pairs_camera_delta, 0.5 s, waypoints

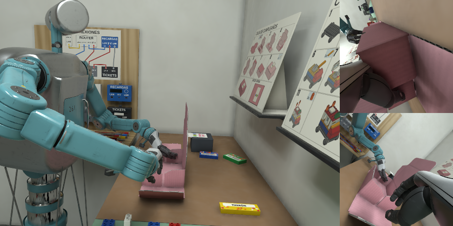R -50 195 839, 10 75 66, 23 -66 71, 19, tips 14 29 124, 21 63 125, 4 63 125. L 17 191 1194, 87 50 6, 4 -18 98, 0, tips 15 -40 124, 22 -51 125, 5 -52 125. Base. Camera 450, 4 -98 -19

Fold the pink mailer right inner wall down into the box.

R: position x=+41 y=+34 z=-23 rotation rx=-1.4 ry=-3.5 rz=-0.7 grip=+7 thumb thumb_x=+1 thumb_y=-3 thumb_z=+0 index index_x=+0 index_y=+4 index_z=+0 middle middle_x=+0 middle_y=+4 middle_z=+0 | L: position x=-3 y=+9 z=+2 rotation rx=+0.4 ry=+0.5 rz=-2.2 thumb thumb_x=+5 thumb_y=-31 thumb_z=-16 index index_x=-3 index_y=+21 index_z=-10 middle middle_x=+0 middle_y=+10 middle_z=-6 | base forward=+0 left=+0 turn_left=+0.0
